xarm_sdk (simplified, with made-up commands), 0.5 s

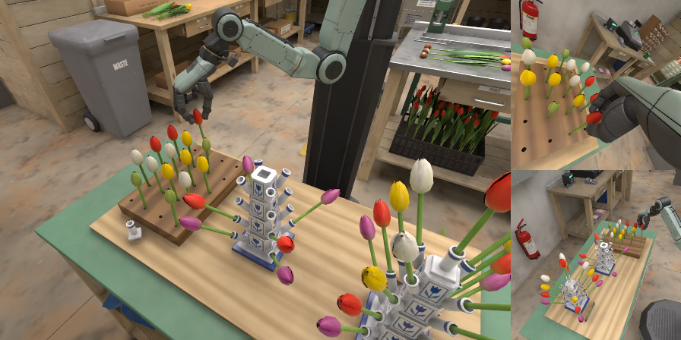R 430 -356 1009, -3 3 -100, 64 -77 -4, 20, tips 20 37 149, 31 77 150, 9 75 150, -14 49 73. Camera 1029 113 1431, -68 -32 -66, -41 91 -2
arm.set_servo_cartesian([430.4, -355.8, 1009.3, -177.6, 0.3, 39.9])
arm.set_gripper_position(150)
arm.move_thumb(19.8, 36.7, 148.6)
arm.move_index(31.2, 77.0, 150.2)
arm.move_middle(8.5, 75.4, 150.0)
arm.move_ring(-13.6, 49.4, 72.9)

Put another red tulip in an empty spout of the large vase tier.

arm.set_servo_cartesian([443.6, -298.7, 1032.5, -181.8, 3.6, 39.0])
arm.set_gripper_position(34)
arm.move_thumb(19.8, 41.7, 147.6)
arm.move_index(30.1, 74.0, 149.1)
arm.move_middle(7.5, 72.4, 148.9)
arm.move_ring(-13.6, 50.2, 71.2)
